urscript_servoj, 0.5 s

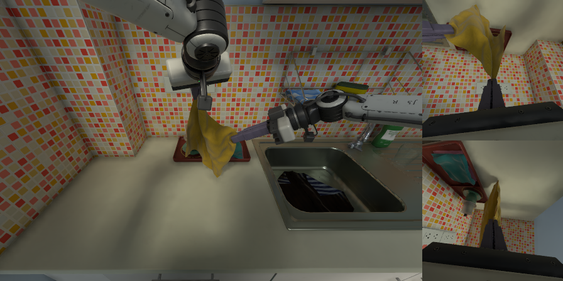R joints 115 46 -122 90 -19 37 -72, 575 -81 218, 26 81 -53, -96 27 -6, 2. L joints 148 0 -133 88 97 -55 96, 621 45 347, 79 13 -60, -24 97 -10, 2. Torso joints 406. Base. Head 0 34. Camera 158 0 493, 82 0 -57, 0 -100 0
servoj([2.0017, 0.7991, -2.1261, 1.5646, -0.3335, 0.6496, -1.2495]) # right
rq_move(251) # right
servoj([2.5785, 0.0013, -2.3279, 1.5350, 1.6982, -0.9562, 1.6792]) # left
rq_move(251) # left
set_torso([0.406])
set_base([0.000, 0.000, 0.0000])
set_head([0.0007, 0.6011])

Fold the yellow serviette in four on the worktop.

servoj([2.1098, 0.7116, -2.1789, 1.4291, -0.4007, 0.8474, -1.2032]) # right
rq_move(249) # right
servoj([2.4161, -0.0449, -2.2015, 1.2089, 1.8551, -1.2918, 1.6241]) # left
rq_move(250) # left
set_base([0.000, 0.000, -0.0001])
set_head([0.0007, 0.6026])
